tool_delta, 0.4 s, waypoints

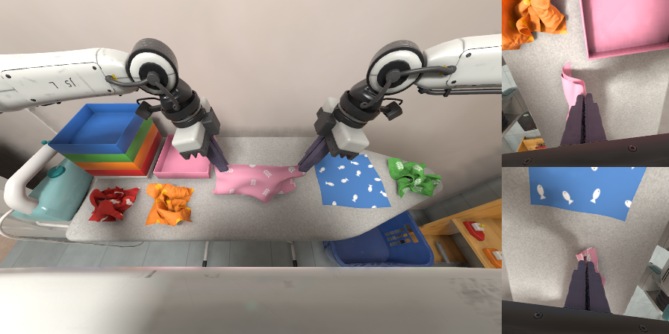R 144 368 262, -26 97 0, 0 0 -100, 2. L -76 368 263, 26 97 0, 0 0 100, 2. Base. Head 0 55. Camera 1345, 0 82 57, 100 0 0

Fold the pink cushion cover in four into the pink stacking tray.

R509465532500500500498 L509536533499500500498 B500500500 E500500
